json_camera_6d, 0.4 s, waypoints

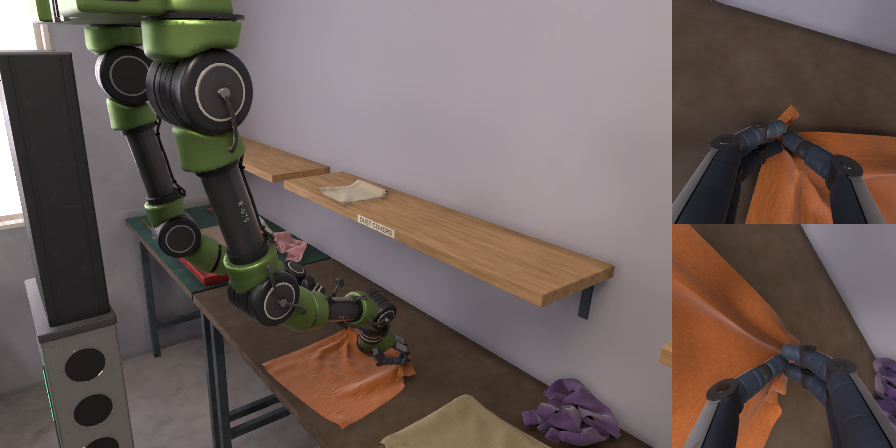R 166 353 1365, 58 54 60, 80 -53 -29, 0, tips 0 -6 143, 12 6 145, -12 6 145. L 41 291 1539, 55 58 59, 64 16 -75, 0, tips 0 7 143, 12 -7 145, -12 -7 145. Base. Camera 1607, 0 -94 -33
{"right": {"position": [0.166, 0.353, 1.365], "rotation": [-0.161, -0.649, 0.743, 0.795, -0.531, -0.292], "gripper": 0.000, "thumb": [0.000, -0.006, 0.143], "index": [0.012, 0.006, 0.145], "middle": [-0.012, 0.006, 0.145]}, "left": {"position": [0.041, 0.291, 1.539], "rotation": [0.534, -0.796, 0.286, 0.638, 0.158, -0.754], "gripper": 0.000, "thumb": [0.000, 0.007, 0.143], "index": [0.012, -0.007, 0.145], "middle": [-0.012, -0.007, 0.145]}, "base": [0.000, 0.000, 0.000]}

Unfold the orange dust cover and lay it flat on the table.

{"right": {"position": [0.161, 0.350, 1.361], "rotation": [-0.163, -0.651, 0.741, 0.791, -0.535, -0.296], "gripper": 0.000, "thumb": [0.000, 0.003, 0.139], "index": [0.012, -0.001, 0.141], "middle": [-0.012, -0.001, 0.142]}, "left": {"position": [0.036, 0.288, 1.535], "rotation": [0.531, -0.799, 0.282, 0.637, 0.158, -0.754], "gripper": 0.000, "thumb": [0.000, -0.002, 0.139], "index": [0.012, 0.001, 0.141], "middle": [-0.012, 0.002, 0.141]}, "base": [0.009, 0.000, 0.000]}
